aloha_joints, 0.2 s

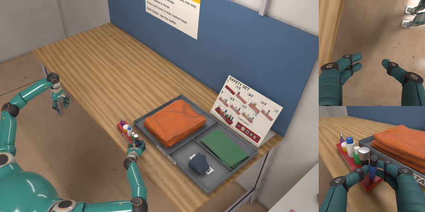R joints 98 79 -73 109 -153 26 -26, 694 -163 77, 82 45 -37, 50 -86 8, 9, tips 0 -12 144, 12 13 146, -12 14 146. L joints 127 78 -72 71 -80 110 -149, 580 364 181, 0 0 -100, -99 -11 0, 42, tips 0 30 146, 12 -29 147, -12 -29 147. Torso joints 335. Base. Camera -196 -975 1488, 59 43 -68, 58 -81 -1
[2.220, 1.358, -1.253, 1.247, -1.392, 1.912, -2.605, 0.33, 0.000, 0.030, 0.146, 0.012, -0.029, 0.147, -0.012, -0.029, 0.147, 1.717, 1.376, -1.272, 1.896, -2.672, 0.456, -0.449, 0.07, 0.000, -0.012, 0.144, 0.012, 0.013, 0.146, -0.012, 0.014, 0.146, 0.335, 0.000, 0.000, 0.000]

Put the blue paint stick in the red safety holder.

[2.220, 1.358, -1.253, 1.247, -1.392, 1.912, -2.605, 0.33, 0.000, 0.029, 0.146, 0.012, -0.029, 0.146, -0.012, -0.029, 0.147, 1.766, 1.375, -1.314, 1.887, -2.603, 0.463, -0.492, 0.00, 0.000, 0.002, 0.137, 0.012, 0.002, 0.142, -0.012, 0.001, 0.141, 0.335, 0.000, 0.000, 0.000]
